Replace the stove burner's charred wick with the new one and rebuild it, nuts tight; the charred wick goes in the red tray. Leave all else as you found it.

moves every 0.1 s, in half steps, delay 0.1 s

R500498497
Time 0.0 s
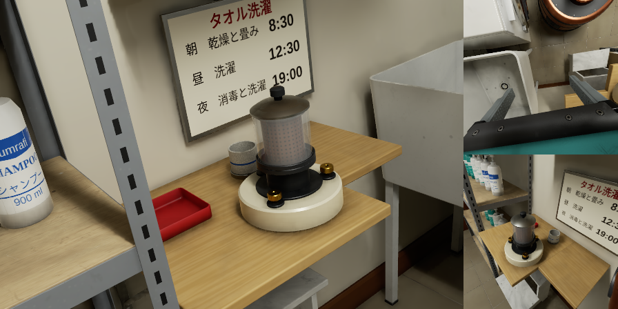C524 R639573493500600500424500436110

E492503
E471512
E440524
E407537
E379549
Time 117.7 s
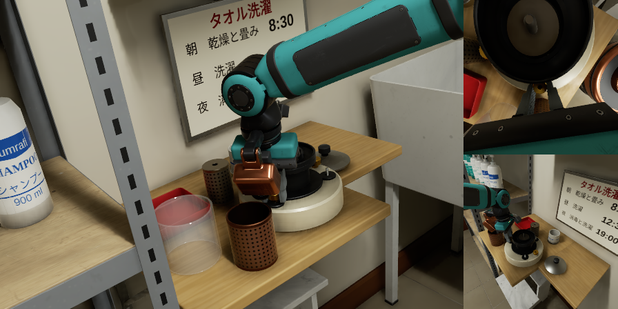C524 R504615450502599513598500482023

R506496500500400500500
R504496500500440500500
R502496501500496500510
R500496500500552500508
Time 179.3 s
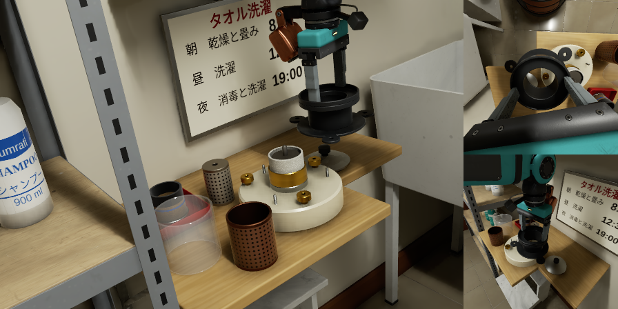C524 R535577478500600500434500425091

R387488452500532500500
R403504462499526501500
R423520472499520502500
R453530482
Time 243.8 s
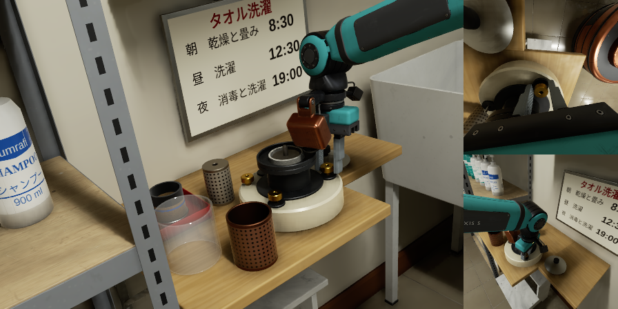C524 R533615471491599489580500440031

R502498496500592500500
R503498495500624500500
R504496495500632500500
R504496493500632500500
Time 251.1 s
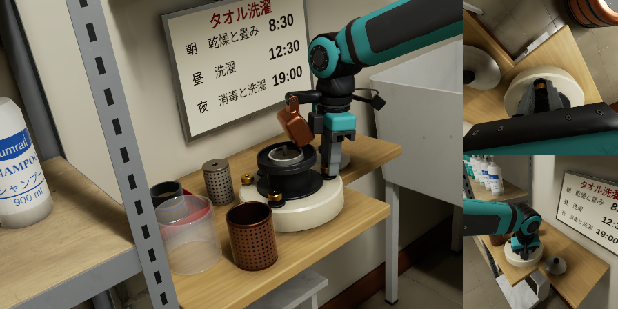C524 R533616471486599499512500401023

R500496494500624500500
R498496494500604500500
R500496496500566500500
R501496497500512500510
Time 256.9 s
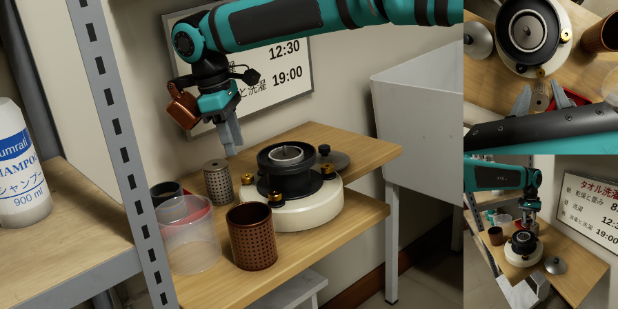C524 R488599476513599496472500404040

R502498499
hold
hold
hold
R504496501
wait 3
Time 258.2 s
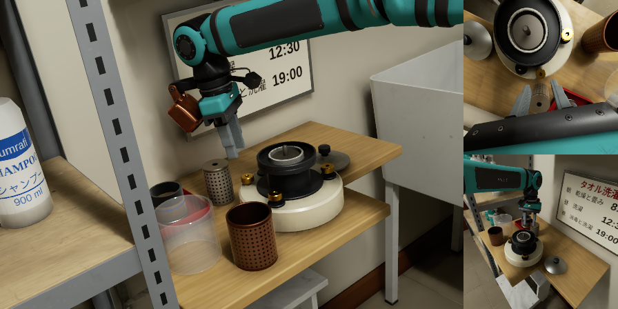C524 R489601476513599496471500404040

R511564497
R510554497
R508540498
R508530498
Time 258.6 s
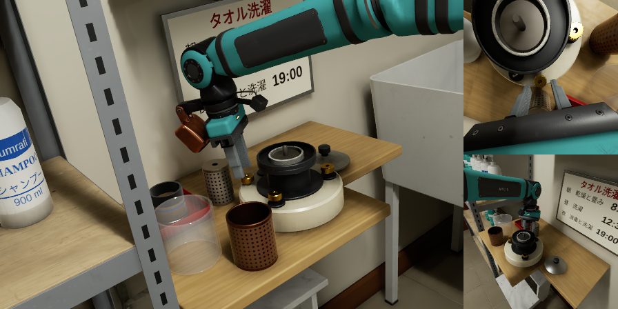C524 R490611475513599496471500404040

R506518498
hold
hold
hold
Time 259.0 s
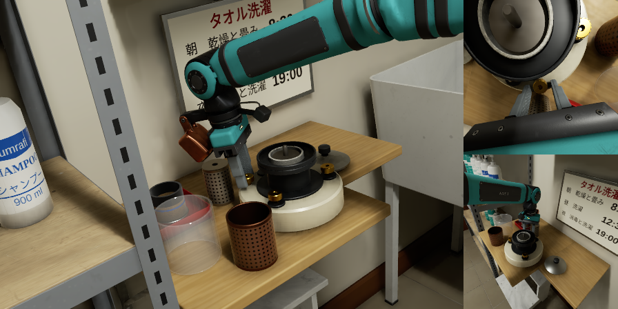C524 R491617475513599496471500404040

R502496499500498500473
hold
hold
hold
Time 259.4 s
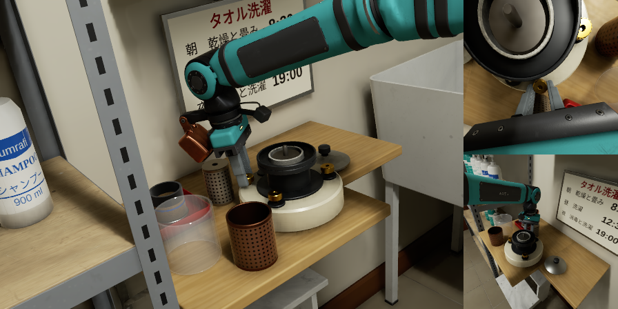C524 R491617475513599496472500404023

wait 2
R502482499
R504466501
R514456513500494500500
R526458526500488500500
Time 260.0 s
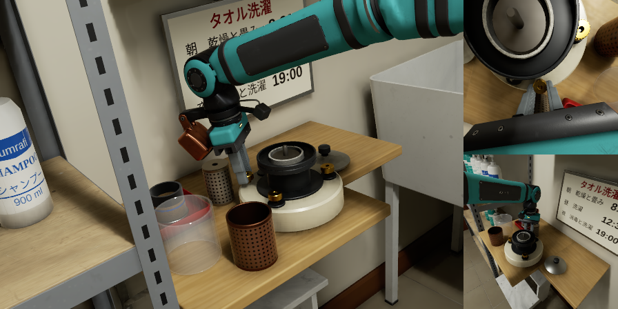C524 R491615475513599496472500404023

R539472541500482500500
R547486548500478500500
R542500542500480500500
R532508530500484500500
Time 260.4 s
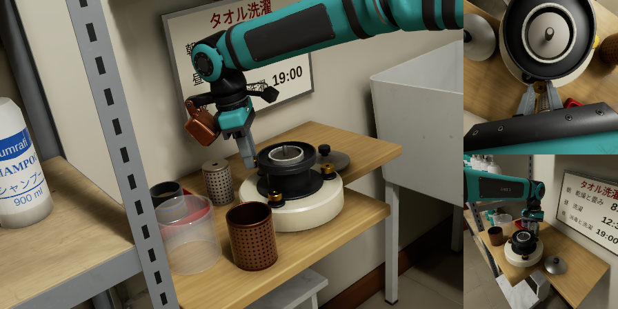C524 R496610481514599497481500402023

R517508518
hold
hold
hold
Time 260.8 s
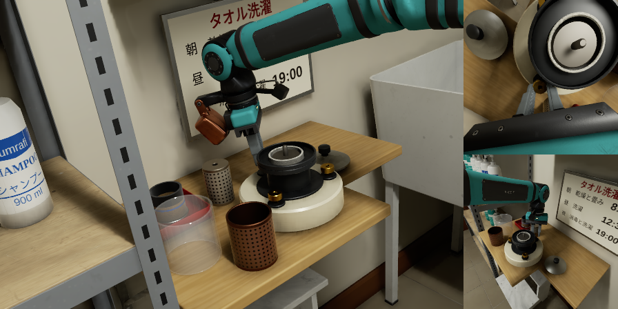C524 R500611485514599498488500401023

R502504498
R502512498
R502520500
R502520500
hold
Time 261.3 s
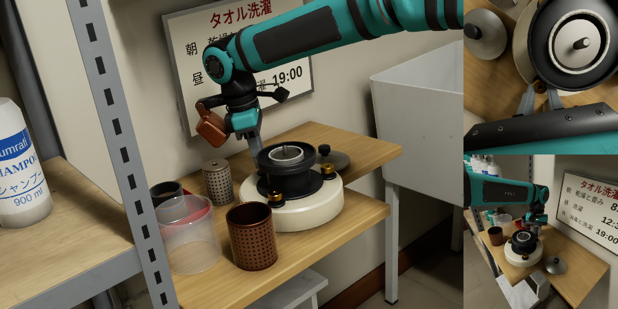C524 R500613485514599498488500401023

hold
hold
R502500502500546500500
R502500502500592500500
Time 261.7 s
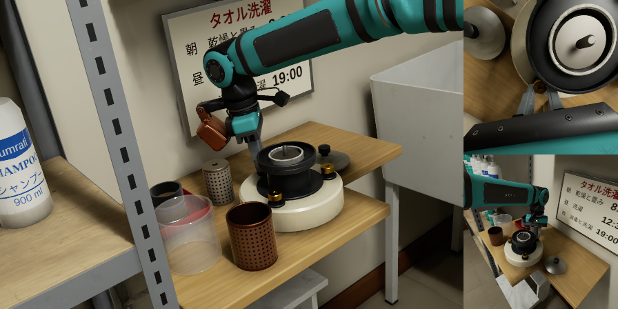C524 R500615485514599498488500401023

R503500504500626500500
R503500503500636500500
R505500504500638500500
R506500503500640500500
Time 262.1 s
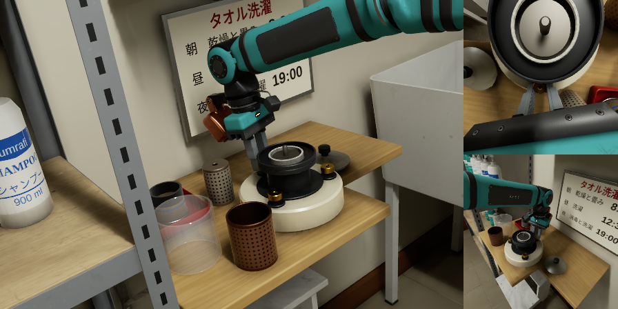C524 R500615486510599490432500427023

R506500502500640500500
R506500501500632500500
R504500501500592500500
R504500500500542500510
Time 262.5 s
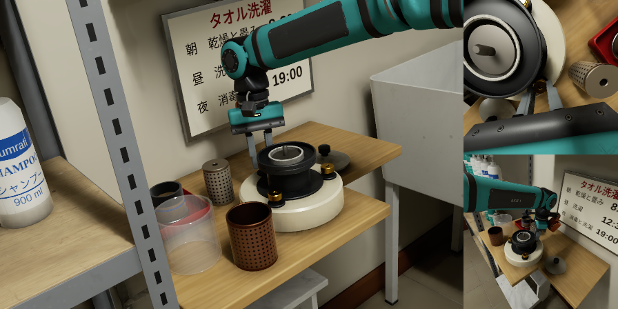C524 R501615486500599486400500500023

R500500500500472500508
R498500500502414500500
R496498499502378500500
R498496496500366500500
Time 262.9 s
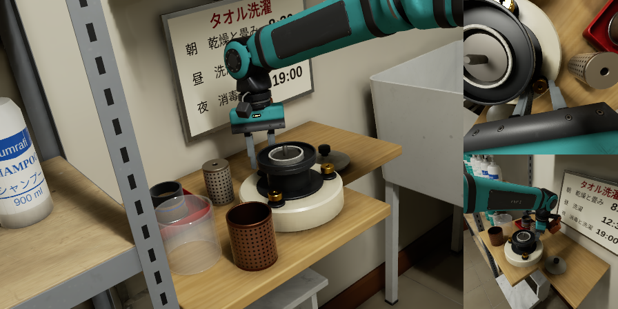C524 R501615486499599486400500507031

R499498496500362500500
R498498495500362500500
R499498494500362500500
R499496496500368500500
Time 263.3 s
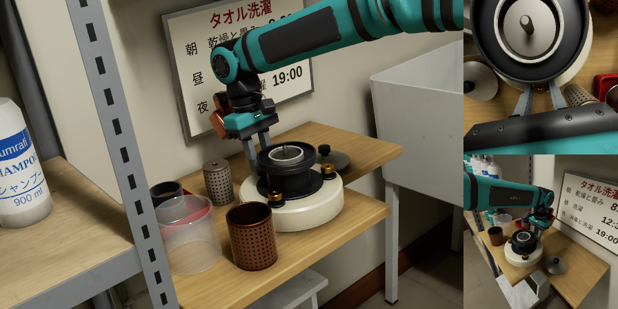C524 R500615486510599491433500426031

R500496496500406500500
R501498497500458500485
R502498502500530500500
R503498504500588500500
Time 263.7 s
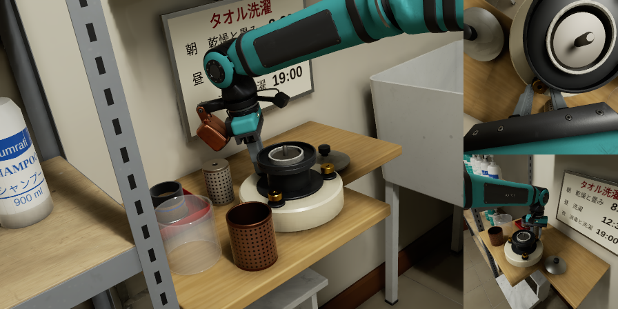C524 R500615485514599498486500401026

R505498503500624500500
R505498502500636500500
R507498503500640500492
R507498502500640500500
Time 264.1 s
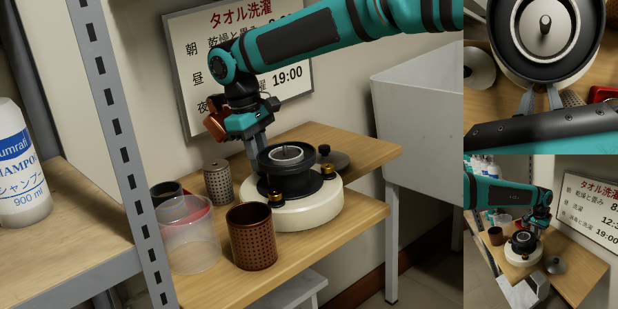C524 R500615486511599492440500420023

R506498502500640500500
R506498501500632500500
R504498499500594500500
R504498500500542498510
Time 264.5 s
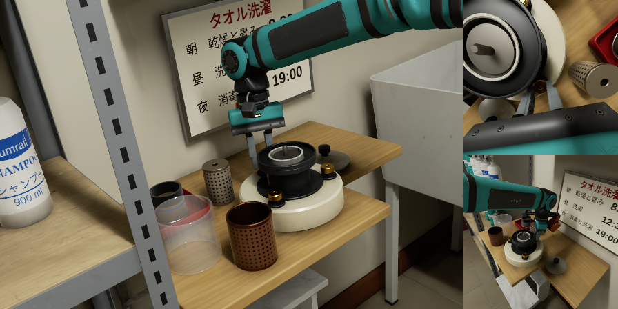C524 R501615486500599486400500500023

R500498500500470498508
R498498498500414500500
R498498498500378500500
R498496496500364500500
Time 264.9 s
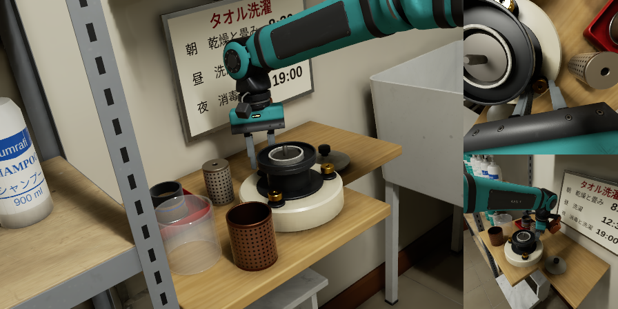C524 R501615486500599486400500498031

R499498496500362500500
R498498495500362500500
R498498496500362500500
R499496496500368500500
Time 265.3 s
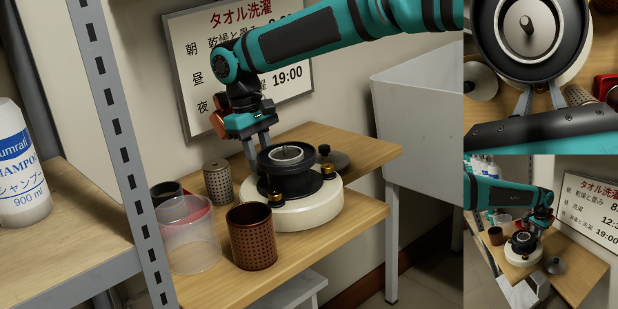C524 R500615486510599491433500426031

R500496496500408500500
R501496497500460500485
R502498502500530500500
R502498502498586500500
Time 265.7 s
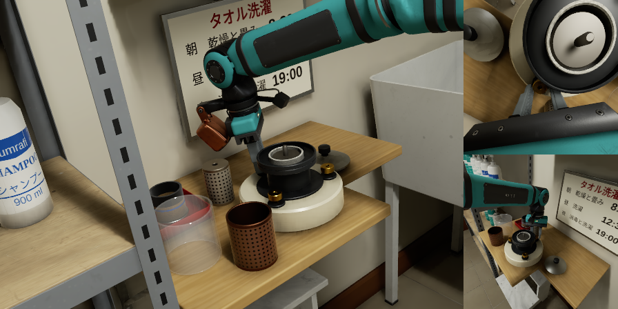C524 R500615485514599498485500401028

R505498503500622500500
R505498502500636500500
R507498503500640500492
R506498503500640500500
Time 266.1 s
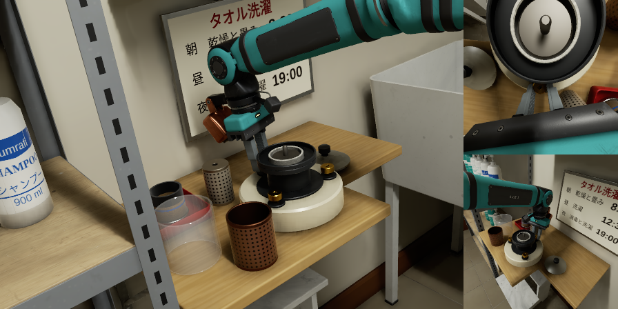C524 R500615486510599491433500426023

R506498502500640500500
R506498501500632500500
R504498499500594500500
R504498500500542500510
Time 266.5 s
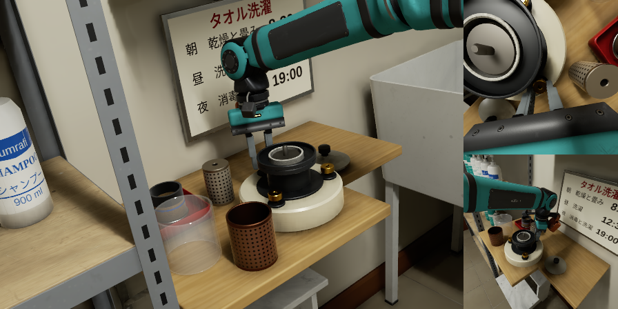C524 R501615486500599486400500499023

R500498500500472500508
R498498500500414500500
R498498498500378500500
R498498496500364500500
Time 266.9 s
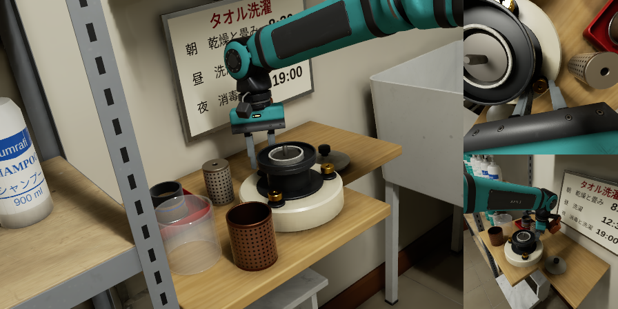C524 R501615486500599486400500498031

R499498496500362500500
R496498494500362500500
R498496496500362500500
R499496496500370500500
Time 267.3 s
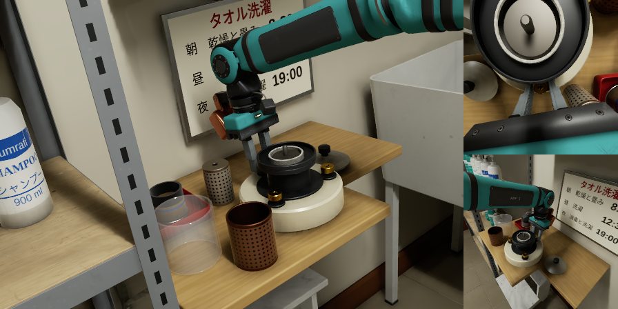C524 R500615486510599491433500426031

R500496496500408500500
R501498497500460500485
R502498502500530500500
R504498501500586500500
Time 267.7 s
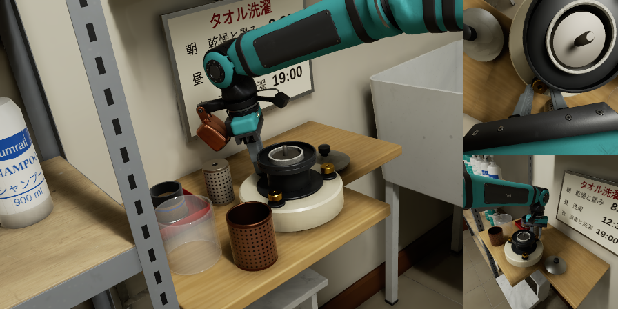C524 R500615485514599498484500401031

R505498503500622500500
R505498502500636500500
R507498503500640500492
R507498502500640500500
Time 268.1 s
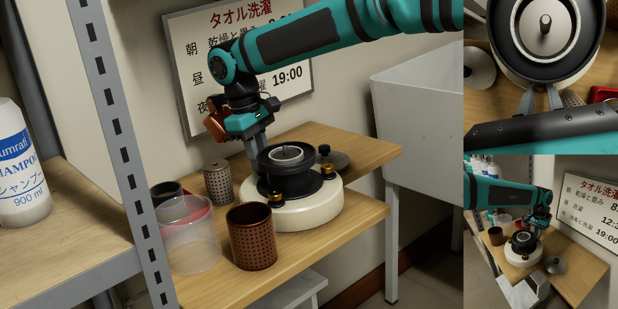C524 R500615486511599492441500420023

R507498500500640500500
R506498501500632500500
R504498499500594500500
R504498500500542500510
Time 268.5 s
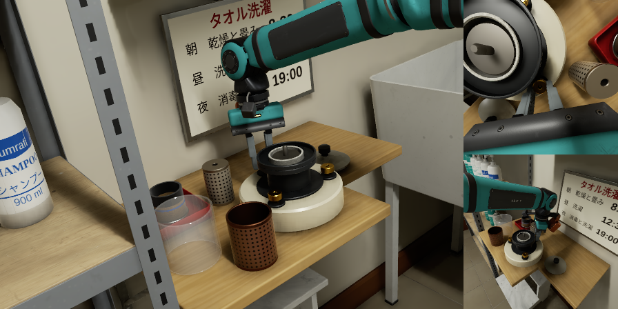C524 R501615486500599486400500499023

R500498500500472498508
R498498498500414500500
R496498497500378500500
R498496496500364500500
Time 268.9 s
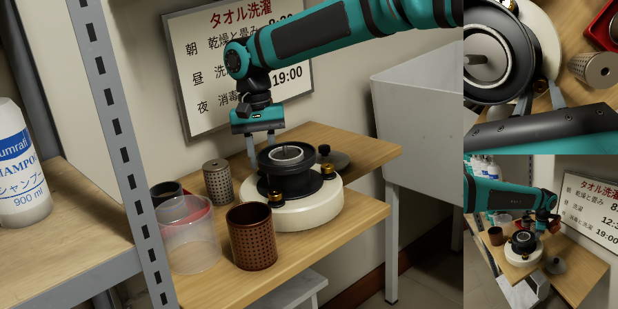C524 R501615486500599486400500498031

R499498496500362500500
R497498497500362500500
R498498496500362500500
R499496496500368500500
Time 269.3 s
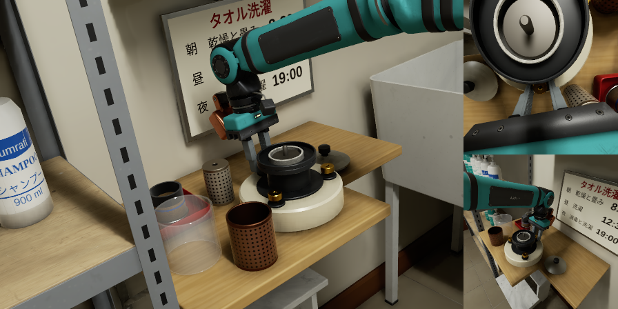C524 R500615486509599490425500433031

R500496496500408500500
R501498497500452500500
hold
hold
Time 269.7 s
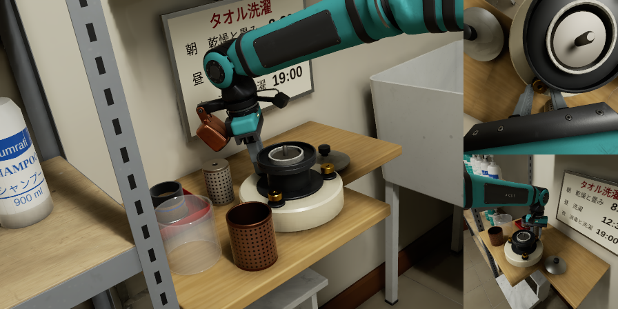C524 R500615485514599498487500401031

hold
hold
R502496500500546500485
R504496502500592500500
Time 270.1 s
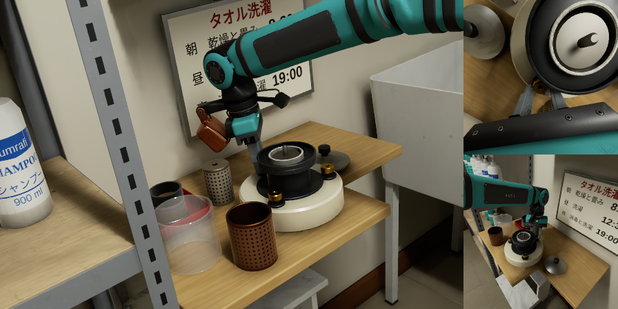C524 R500615485514599498487500401031

R505498503500626500500
R506498504500636500500
R507498503500640500500
R507498502500640500492
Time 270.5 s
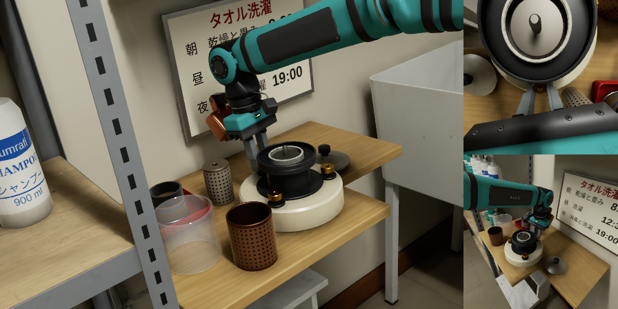C524 R500615486509599490425500434023

R507498500500640500500
R506498501500630500500
R504498499500592500500
R504498500500542500510
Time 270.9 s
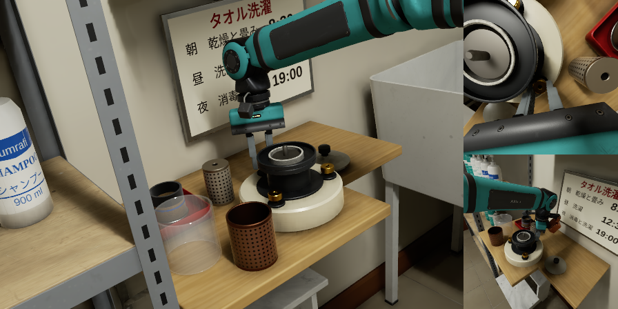C524 R501615486499599486400500508023

R500498500500472500508
R498498498500414500500
R496498499500378500500
R496496496500364500500
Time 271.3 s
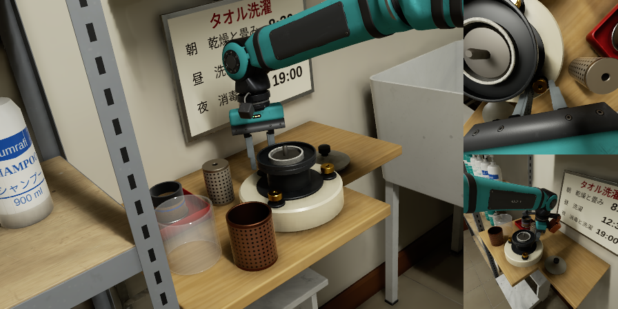C524 R501615486501599486401500489031

R499498496500362500500
R498498495500362500500
R501498496500362500500
R499496496500368500500
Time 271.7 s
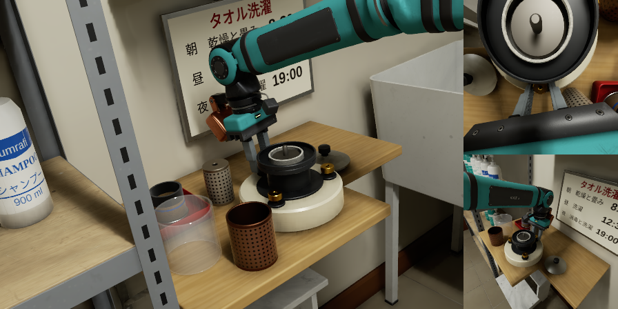C524 R500615486511599492441500420031

R500496496500408500500
R501498497500460500485
R502498502500530500500
R503498504500586500500
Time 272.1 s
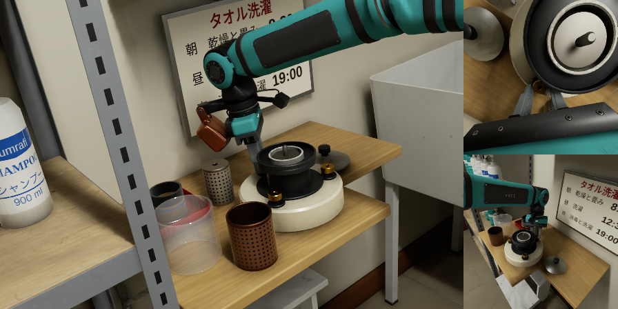C524 R500615485514599498485500401031

R505498503500622500500
R505498502500634500500
R507498503500638500500
R507498502500640500500
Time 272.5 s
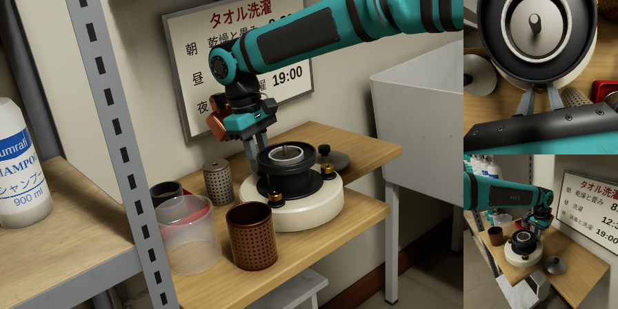C524 R500615486509599490425500434024

R507498500500640500500
R506498501500632500500
R504498499500592500500
R504498500500540500510
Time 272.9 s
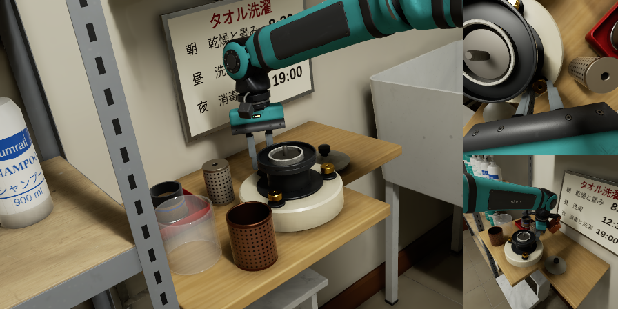C524 R501615486498599486400500508024

R500498500500470500507
R498498498500414500500
R497498496500378500500
R498496496500366500500
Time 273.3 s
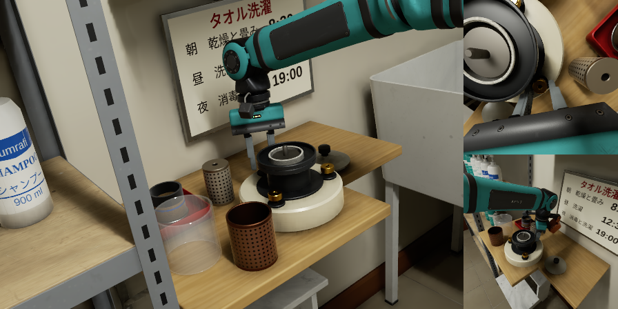C524 R501616486501599486401500489031

R499496496500362500500
R497498497500362500500
R498498496500362500500
R499498496500368500500
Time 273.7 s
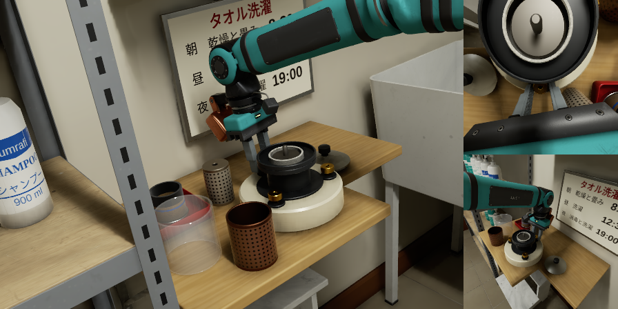C524 R500615486510599490433500426031

R500496496500406500500
R501496497500458500485
R502498502500530500500
R502498502500588500500
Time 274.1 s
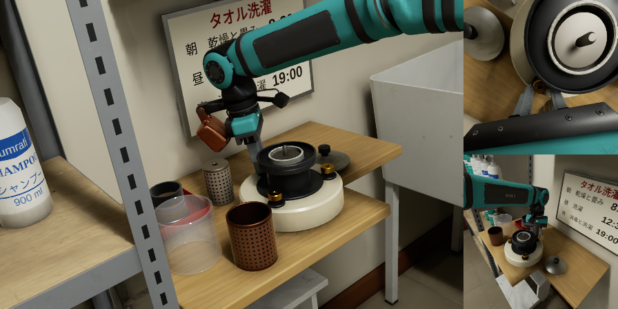C524 R500615485514599498486500401031

R505498503500624500500
R506498504500636500500
R507498503500640500500
R507498502501640499490
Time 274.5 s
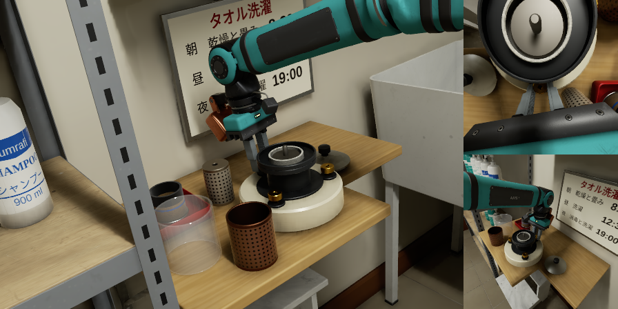C524 R500615486509599489425500434024

R506498502501640498500
R506498501501632498500
R504498499500594498500
R504498500500542498510
